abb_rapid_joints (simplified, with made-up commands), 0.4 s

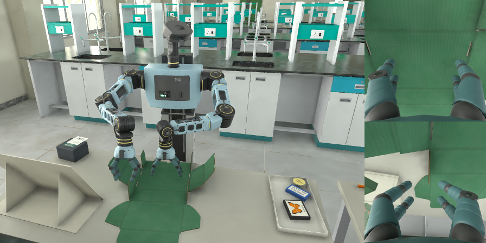R joints 75 18 -72 62 62 -83 -51, 638 -118 113, 25 0 -97, -3 100 -1, 50, tips 19 -33 131, 19 33 131, -19 33 131, -19 -33 131. L joints 67 16 -79 81 68 -91 -25, 486 27 46, -1 0 -100, -3 100 0, 112, tips 19 66 131, 19 -66 131, -19 -66 131, -19 66 131. Torso joints 667. Base. Camera 1546 243 771, -91 -12 -40, -13 99 -1
T_ROB_R: MoveAbsJ [75.1,18.1,-72.2,61.6,61.9,-83.3,-50.9], v10, fine, tool0;
T_ROB_R: g_MoveTo 50.0;
T_ROB_R: Set_thumb [18.6,-33.1,131.0];
T_ROB_R: Set_index [18.6,33.1,131.3];
T_ROB_R: Set_middle [-18.6,33.1,131.3];
T_ROB_R: Set_ring [-18.6,-32.6,131.1];
T_ROB_L: MoveAbsJ [67.3,16.0,-79.1,81.1,67.9,-90.9,-25.4], v10, fine, tool0;
T_ROB_L: g_MoveTo 111.7;
T_ROB_L: Set_thumb [18.6,66.1,131.1];
T_ROB_L: Set_index [18.6,-66.0,131.1];
T_ROB_L: Set_middle [-18.6,-65.9,131.0];
T_ROB_L: Set_ring [-18.6,66.1,131.0];
Set_torso [667.0];
Set_base [0.0,0.0,0.0];

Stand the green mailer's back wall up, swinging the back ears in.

T_ROB_R: MoveAbsJ [74.7,17.8,-72.2,61.9,61.4,-82.7,-50.1], v20, fine, tool0;
T_ROB_R: g_MoveTo 49.9;
T_ROB_R: Set_thumb [18.6,-33.3,131.0];
T_ROB_R: Set_index [18.6,33.0,131.4];
T_ROB_R: Set_middle [-18.6,33.4,131.3];
T_ROB_R: Set_ring [-18.6,-32.8,131.2];
T_ROB_L: MoveAbsJ [67.1,16.3,-79.1,81.3,67.7,-90.6,-25.5], v10, fine, tool0;
T_ROB_L: Set_index [18.6,-66.6,130.8];
T_ROB_L: Set_middle [-18.6,-66.0,130.9];
T_ROB_L: Set_ring [-18.6,66.2,131.0];
Set_base [-0.1,0.0,0.0];
